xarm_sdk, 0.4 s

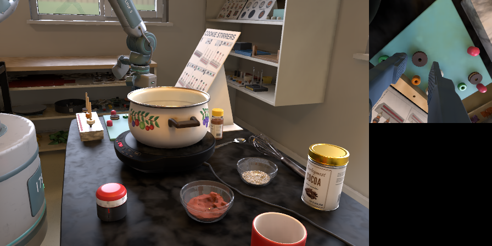R 460 370 67, -6 8 -100, -60 80 10, 43. Base. Camera 284 -710 397, 29 90 -32, 95 -30 2
arm.set_servo_cartesian([459.6, 369.7, 66.9, 174.5, -0.1, -143.3])
arm.set_gripper_position(405)
base.move(0.0, 0.0, 0.0)

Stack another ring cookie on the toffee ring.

arm.set_servo_cartesian([460.3, 370.1, 54.1, 175.0, 0.3, -143.2])
base.move(0.1, 0.1, 0.0)
